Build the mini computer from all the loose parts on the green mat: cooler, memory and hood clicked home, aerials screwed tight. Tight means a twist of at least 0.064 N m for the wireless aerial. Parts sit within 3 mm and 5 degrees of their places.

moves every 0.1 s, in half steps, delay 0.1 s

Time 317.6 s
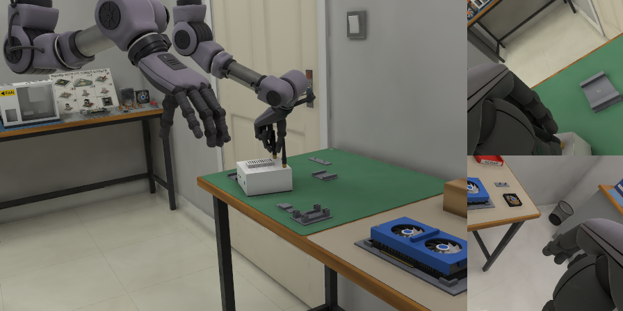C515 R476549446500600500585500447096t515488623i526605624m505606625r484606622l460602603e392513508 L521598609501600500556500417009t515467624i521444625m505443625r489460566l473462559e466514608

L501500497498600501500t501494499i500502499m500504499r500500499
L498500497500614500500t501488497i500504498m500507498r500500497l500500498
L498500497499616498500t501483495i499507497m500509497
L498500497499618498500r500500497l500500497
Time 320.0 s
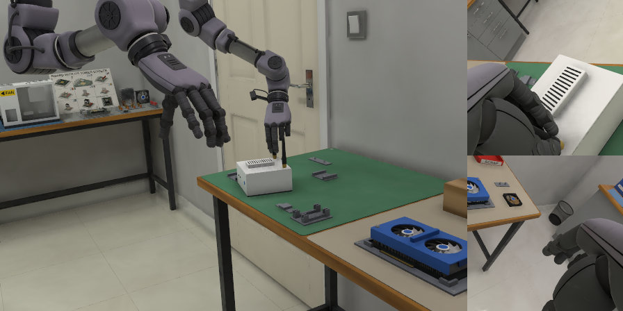C515 R476549446500600500585500447096t515488623i526605624m505606625r484606622l460602603e392513508 L520599608501600500528500596004t515465624i521446625m505445625r488457556l472459551e467500653

L501500502501616502500
L502502503503618501500
L503500501503618501500
L503500501504612503500t500489496i500504498m500506496
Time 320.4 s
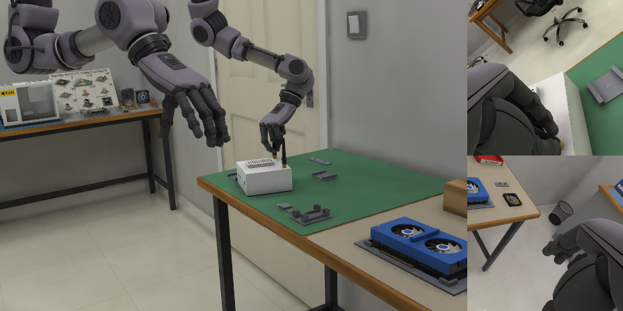C515 R476548446500600500585500447096t515488623i526605624m505606625r484606622l460602603e392513508 L520599609501600499586499550004t515465624i521446625m505446625r488457556l472459551e477508637

L503500501504592503500t500496499i500501499m500502499
L502500499504568500500t500501500i500499500m500499500
L500500500504538500500
Lt500501500m500499500
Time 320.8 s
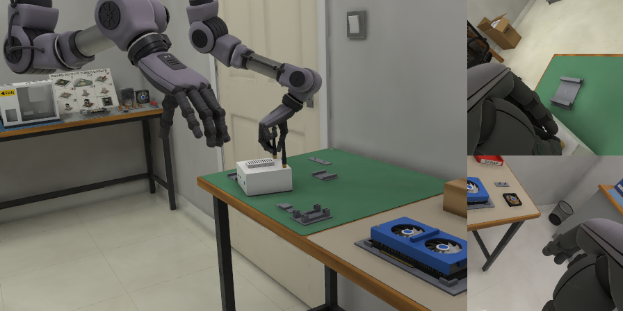C515 R476549446500600500585500447096t515488623i526605624m505606625r484606622l460602603e392513508 L520599609500600499598500481007t516466625i521445625m505445625r488457556l472459551e477513620

L500500500i500499500m500499500
Lt499503500i500497500m500497500
Lt499505500i501493500m500492500r500501503l500501502
L500500500500500500500m500493500r500501505l501502505
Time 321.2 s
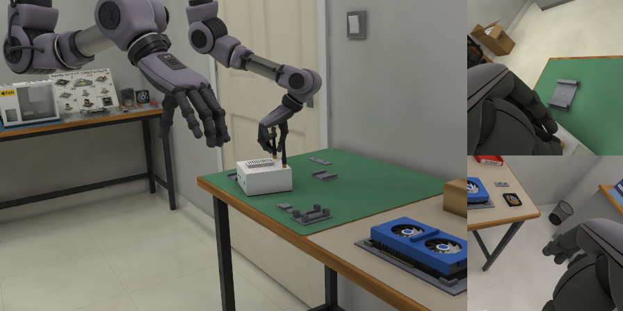C515 R476549446500600500585500447096t515488623i526605624m505606625r484606622l460602603e392513508 L520599609500600500598500479011t515468625i521443625m505442625r488457556l472459551e477513618

L500500500500498500500t500501500m500496500r500501505l501503505
L501500502500480500500t500498500r500501506l500502506
L498500501500456500500m500501500r500501505
L499500503502426499500r500501504l500500503
